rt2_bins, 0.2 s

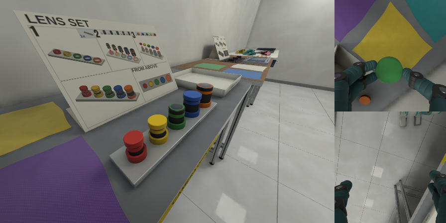R 412 -295 255, 1 0 -100, 0 100 0, 126, tips 0 -75 146, 12 74 147, -12 74 147. L 257 520 211, 1 1 -100, -35 94 1, 40, tips 0 28 145, 12 -30 146, -12 -29 146. Base. Head 20 32. Camera 189 31 210, 80 29 -53, 34 -94 0

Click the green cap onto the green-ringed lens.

0 128 128 128 128 128 128 0 128 128 128 128 128 128 128 128 128 131 98 135 127 129 111 204 128 128 128 128 128 128 128 128 128 128 128 128 128 128
